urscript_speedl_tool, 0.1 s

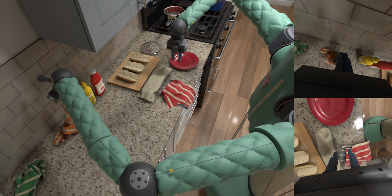R 119 753 933, 0 100 0, 88 0 -47, 31. L -489 673 596, -53 81 25, 41 -1 91, 2. Base. Camera 1366, -6 76 64, 100 8 0

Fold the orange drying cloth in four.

speedl(in_tool([-0.004, -0.003, 0.001, 0.00, 0.00, 0.00]), a=5) # right
rq_move(183) # right
speedl(in_tool([0.032, -0.039, -0.206, 0.03, 0.15, 0.02]), a=5) # left
rq_move(254) # left
set_base([0.000, 0.000, 0.00])
